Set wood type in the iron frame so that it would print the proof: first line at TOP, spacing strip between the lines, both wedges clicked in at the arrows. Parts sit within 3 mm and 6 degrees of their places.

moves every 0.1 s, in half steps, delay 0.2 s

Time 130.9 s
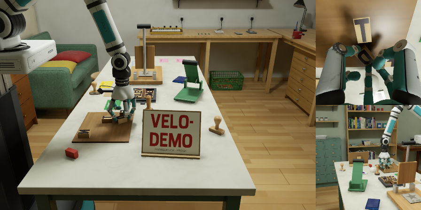C524 R463632518500600500582500557033t500457647i525492609m508513648r492513648l475492608e418477521

R498446499
R500426504502502501500
R507422525502504501500
R515430547500506500500
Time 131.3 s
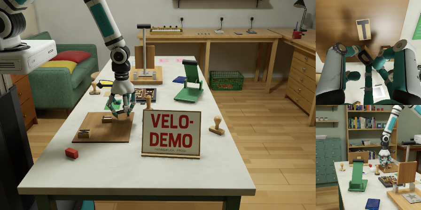C524 R463621518500600500582500557033t500457647i525492609m508513648r492513648l475492608e412470522

R527452574500512500500
R535476597500516500500
R538492611500520500500
R538496616500522500500
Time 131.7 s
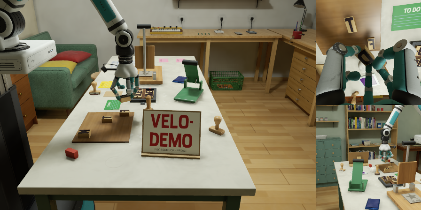C524 R468610534500600500587500549033t500457647i525492609m508513648r492513648l475492608e407466530

R540498617502526501500
R540498617503532499500
R540498617503532499500
R540498617502532501500
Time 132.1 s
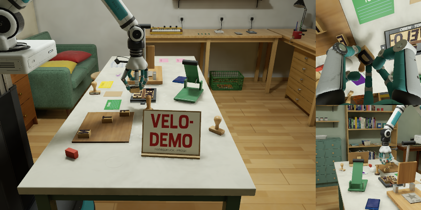C524 R478610561500600499595501530033t500457647i525492609m508513648r492513648l475492608e411472543

R540498617500528500500
R540502617501524498500
R536514611503520499500
R533530598503516499500
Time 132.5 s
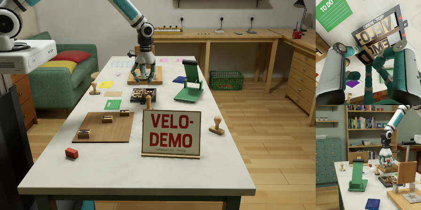C524 R487610588499600499600501509033t500457647i525492609m508513648r492513648l475492608e415482556

R524548573501510498500
R515558547501506498500
R508548523
R502530505
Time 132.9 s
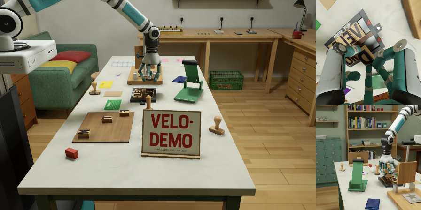C524 R492620605499600499600501500033t500457647i525492609m508513648r492513648l475492608e420498566

R499512497503500499500
hold
hold
hold
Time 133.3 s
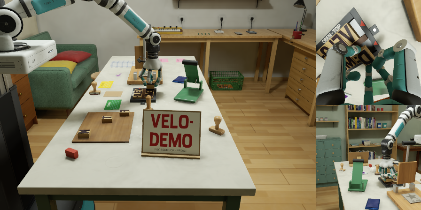C524 R493625606500600500600500499033t500457647i525492609m508513648r492513648l475492608e421501566

hold
hold
R498496495
hold
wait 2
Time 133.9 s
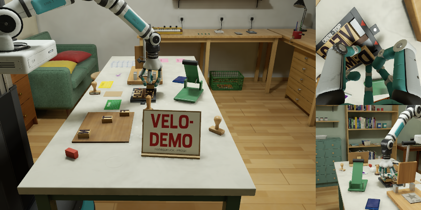C524 R493625606500600500600500500033t500457647i525492609m508513648r492513648l475492608e421501566

R497498503500502489500
R492502508500502480500
R493508506499500487500
R496516500500500496500
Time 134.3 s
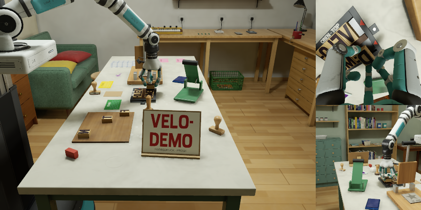C524 R493625607507600500600493499033t500457647i525492609m508513648r492513648l475492608e419498567

R499516497
R498510499
R492504499
R488500497
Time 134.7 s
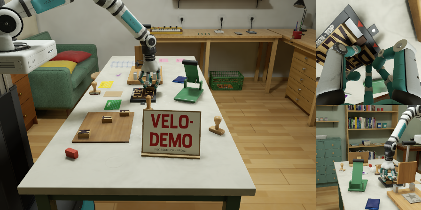C524 R493629607509600500600491499033t500457647i525492609m508513648r492513648l475492608e420500568

R495500491500500506500
R501504487500500515500
R505506489502500516500
R506502492501500513500
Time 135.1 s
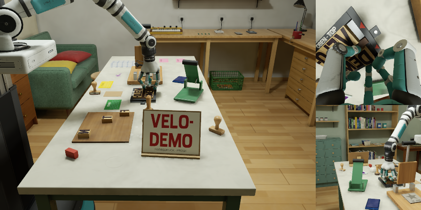C524 R492630606503600500600497499034t500457647i525492609m508513648r492513648l475492608e421502567

R502500494501500513500
R502502496500500511500
R501502498500500506500
hold
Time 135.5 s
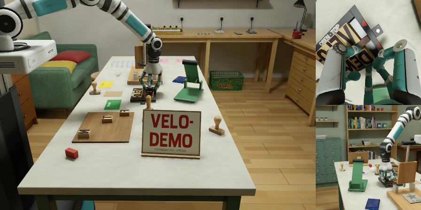C524 R492631605493600500600507499033t500457647i525492609m508513648r492513648l475492608e424508566

hold
Rt500494500m504505500r496505500
Rt500491500
Rt500488499m504505500r496505500
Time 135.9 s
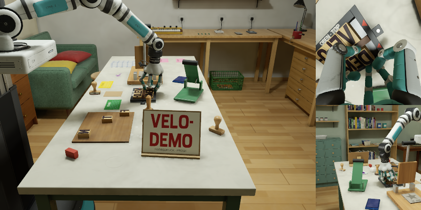C524 R492631605492600500600508499035t500456647i525492609m509514648r491514648l475492608e424508566

Rt500496500m503505500r497505500
Rt500503500m502502500r498503500
Rt500509501m500500501r500501500
Rt500506500m500499500r500499500
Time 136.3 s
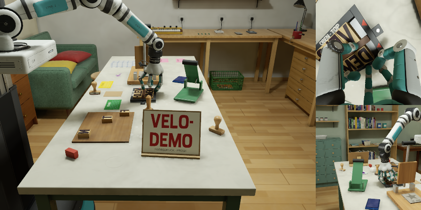C524 R493631605492600500600508499049t500449646i525492609m513520647r487520647l475492608e424508566

Rt500502500
Rt500499500m500499500
hold
Rt500499500
hold
Rm500501500
hold
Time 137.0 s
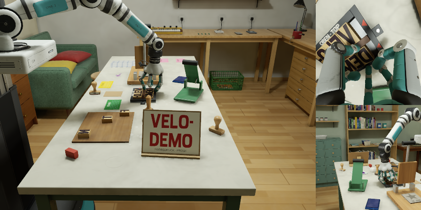C524 R493631605492600500600508499045t500453647i525492609m513518648r487519647l475492608e424508566

R496496498m500502500
hold
Rm501501500
Rr499500500
Rm501500499r499501499
R496496498
R496486498m501500499
R499472497
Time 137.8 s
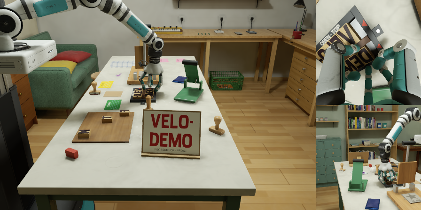C524 R492631605492600500600508499047t500453647i525492609m513520647r486519647l475492608e424508566

R498454495502500496500
R495440491500500494500
R486444472500500494500
R475458451500502494500
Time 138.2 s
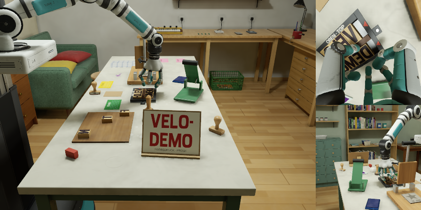C524 R492622604495600500600505499047t500453647i525492609m514520646r486520646l475492608e421500565

R466478421499504493500
R456492397498506495500
R450496386499506497500
R447496383500506500500
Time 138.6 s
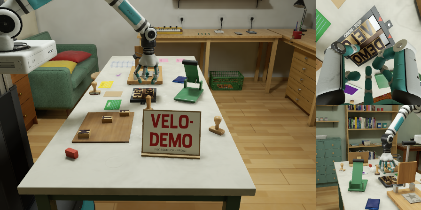C524 R485617588500600500600500496047t500453647i525492609m514520646r486520646l475492608e417484557

R446498380500508500500
R446500380500510500500
R446498380500512500500
R449498379499512502500
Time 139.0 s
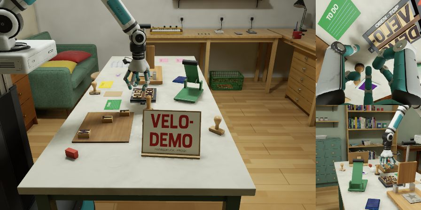C524 R474616562501600501599499490047t500453647i525492609m514520646r486520646l475492608e413473544

R449498379497514501500
R446498380497516501500
R446498380500516500500
R448498381500516500500
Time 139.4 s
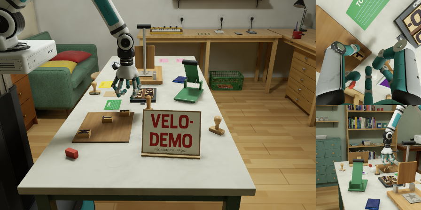C524 R463616535500600500598500479047t500453647i525492609m514520646r486520646l475492608e409467531

R449498379497516501500
R449500379497516501500
R448500381500514500500
R448498381500512500500
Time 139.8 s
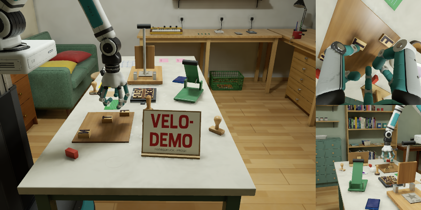C524 R451616508500600501595500467047t500453647i525492609m514520646r486520646l475492608e404464516

R446498380497510501500
R449498379497510501500
R449500379497510501500
R448500381497508501500
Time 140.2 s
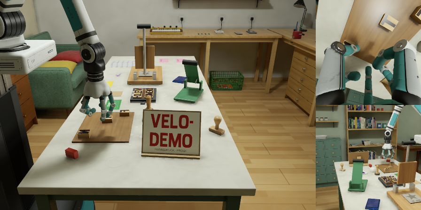C524 R440616482501600501591500460047t500453647i525492609m514520646r486520646l475492608e398463501

R452504387497506501500
R456512397499504502500
R468526421
R479536448498502499500
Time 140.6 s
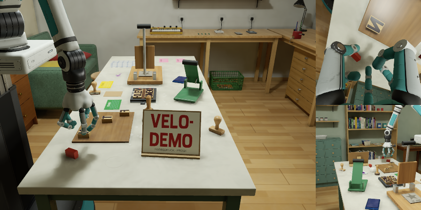C524 R430618457500600501589500455047t500453647i525492609m514520646r486520646l475492608e393466488

R489532474
R497522492
R497512501
hold
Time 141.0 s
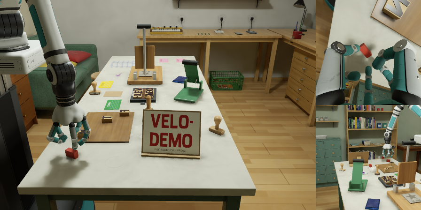C524 R427625449501600501589500454047t500453647i525492609m514520646r486520646l475492608e394471481

hold
hold
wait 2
R498498504
hold
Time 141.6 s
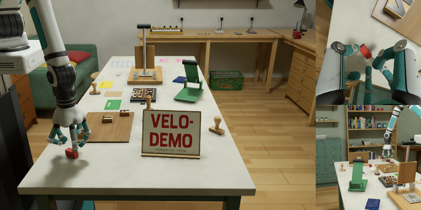C524 R427625449501600500589499454047t500453647i525492609m514520646r486520647l475492608e394471481

hold
hold
Rt500494500m499498500r501498500
hold
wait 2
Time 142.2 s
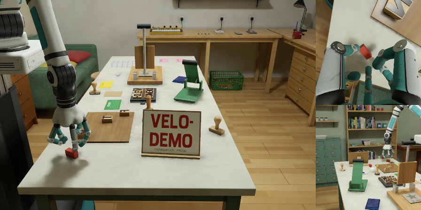C524 R427625450501600500589499454048t500450647i525492609m514519647r486519647l475492608e394471481

hold
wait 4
R498508499499502502500
R498520499499504502500
R500524500
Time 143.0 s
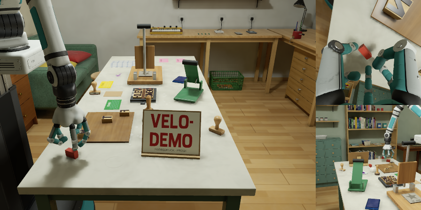C524 R427626450500600500589500454048t500447646i525492609m513518646r487518646l475492608e395472481

R500524500
R497518501
R497510501
hold
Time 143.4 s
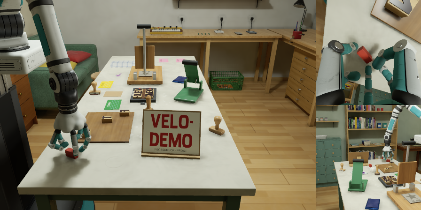C524 R427632449500600500588500453048t500447646i525492609m513518646r487518646l475492608e397476478

hold
hold
Rt500512500m496495500r504495500
hold
Rm496495500r504495500
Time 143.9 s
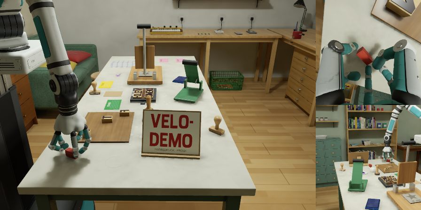C524 R427632449500600500588500453045t500450647i525492609m512517647r488517647l475492608e398476478

Rm498497500r502497500
Rt500504500m497495499r503495499
Rt500505499m496493498r504493498
R497500501t500507499m496493498r504492498
Rt500509498m496492497r504491496
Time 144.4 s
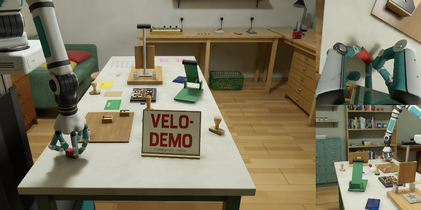C524 R427632449500600500588500453033t500457647i525492609m509513648r491513648l475492608e398476478

Rt500511497m496492496r504491495
Rt500513496m497493496r502493496
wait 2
R499488502
R499472502
R499452502
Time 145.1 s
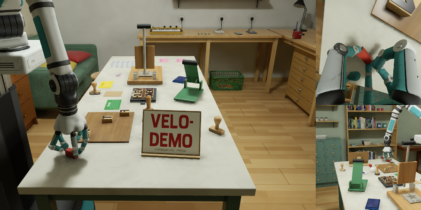C524 R427632449500600500588500453031t500458647i525492609m508512648r492512648l475492608e397475479

R499436508500496500500
R505440528500484500500
R513454553502470501500
R521474580502452501500
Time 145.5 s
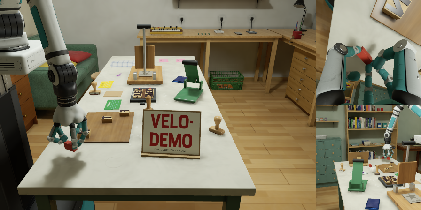C524 R427621451500600500589500455031t500458647i525492609m508512648r492512648l475492608e392467485

R528490605500436500500
R530498619500426500500
R531498623501422498500
R532498626503418499500
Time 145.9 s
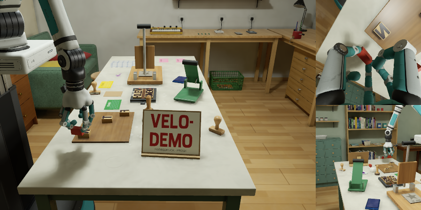C524 R432616470499600499600501495031t500458647i525492609m508512648r492512648l475492608e395462498

R532498626502418501500
R532498626502418501500
R532500626503418499500
R532500626503418499500
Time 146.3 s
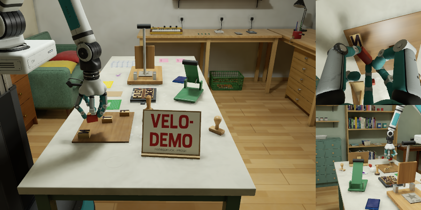C524 R440616498499600499584501554031t500458647i525492609m508512648r492512648l475492608e400461513

R533498624503418499500
R533498624503418499500
R533498624503418499500
R533500624502418501500
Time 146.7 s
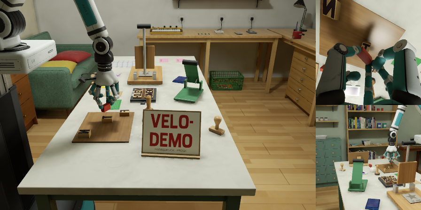C524 R447616526500600499535501594031t500458647i525492609m508512648r492512648l475492608e403462529

R533498624502418501500
R534498625503416499500
R534498625503416499500
R533498624502418501500
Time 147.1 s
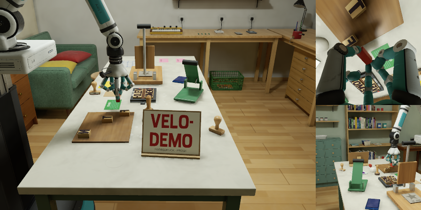C524 R454616555500600499473501596031t500458647i525492609m508512648r492512648l475492608e405466543

R533498624502418501500
R533498624503418499500
R531498622503420499500
R530500615502428501500
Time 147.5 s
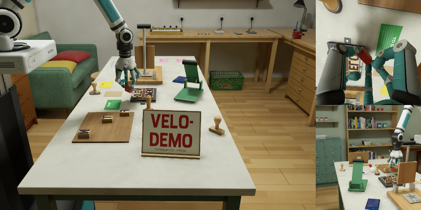C524 R461616583500600499420500560031t500458647i525492609m508512648r492512648l475492608e407473557

R528504605502436501500
R521514580503452499500
R513524551503468499500
R507522525503484499500
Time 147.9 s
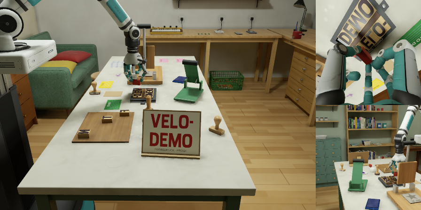C524 R468617608500600499401500512031t500458647i525492609m508512648r492512648l475492608e409483569

R501516507
hold
hold
R499498497
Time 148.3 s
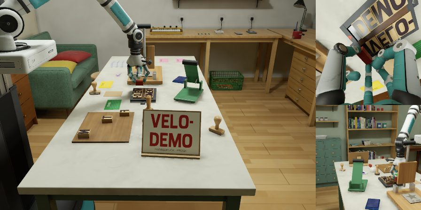C524 R469622613500600500400500501031t500458647i525492609m508512648r492512648l475492608e411487571

hold
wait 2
R497496497
hold
hold
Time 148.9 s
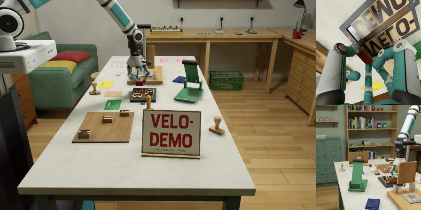C524 R469622613500600500400500501031t500458647i525492609m508512648r492512648l475492608e411487571

R499498497
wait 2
R494510498499498493500
R494520498500498485500
R494520498501500483500
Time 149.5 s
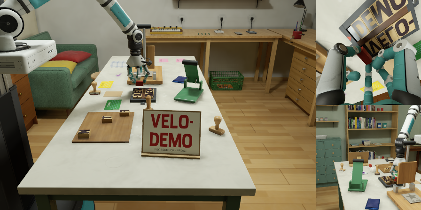C524 R470622613501600500400501501031t500458647i525492609m508512648r492512648l475492608e410487571

R494514498500500485500
R493508495
R495502491
R499502493
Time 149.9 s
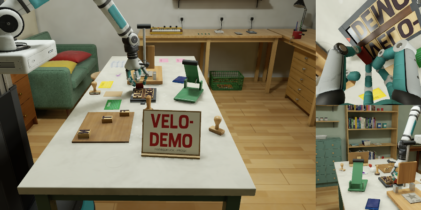C524 R469627613512599500401512500031t500458647i525492609m508512648r492512648l475492608e409487573

R497504497
R494502498
R492498499
R496498498501500509500
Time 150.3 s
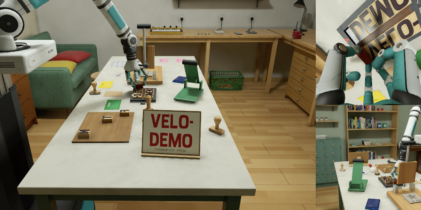C524 R469628612512599500401512500031t500458647i525492609m508512648r492512648l475492608e409487572

R503502499501500518500
R505504498501500518500
R503502497500500511500
R501500498500500504500
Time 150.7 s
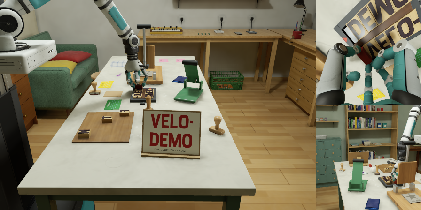C524 R468629612504600500400504500031t500458647i525492609m508512648r491512648l475492608e412490572

hold
hold
Rt500487500m502502500r498502500
Rt500483499m503504500r497504500
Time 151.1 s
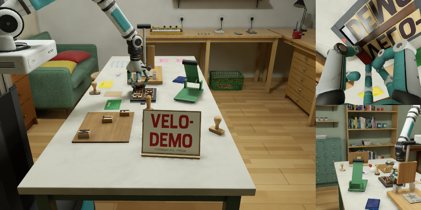C524 R469629612500600500400500500031t500458647i525492609m508512648r491512648l475492608e412491572

Rt500482499m504505500r496505500
Rt500491499m502502500r499502500
Rt500502500
Rt500506501
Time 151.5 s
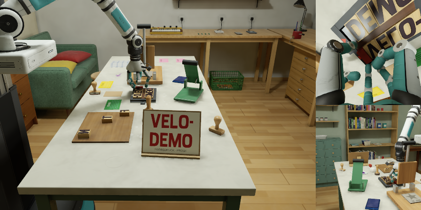C524 R469629612500600500400500500049t500440646i525492609m511516647r489516647l475492608e412491572

Rt500506501m500499499r501499499
hold
hold
R499486497
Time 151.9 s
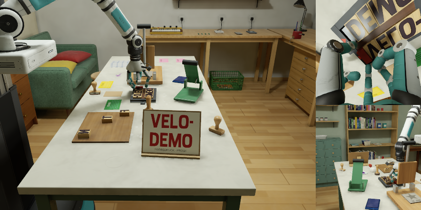C524 R469629612500600500400500500044t500446647i525492609m511515647r489515647l475492608e412491572

R499468497
R499442497500502500500
R499422491
R501414472500506500500
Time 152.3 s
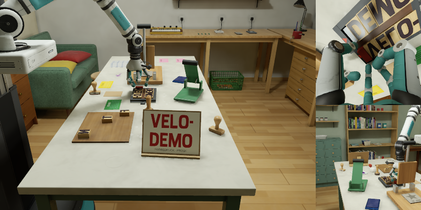C524 R469625612500600500400500501043t500446647i525492609m511515646r490514646l475492608e410486570

R504418450500514500500
R510438420500522500500
R515462398499528502500
R516482383499536502500
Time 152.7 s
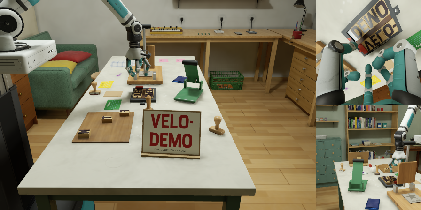C524 R470607604501600500400501508043t500446647i525492609m511515646r490514646l475492608e406474561

R517494377499542502500
R515498376500548500500
R515498376498552499500
R516498374498554499500
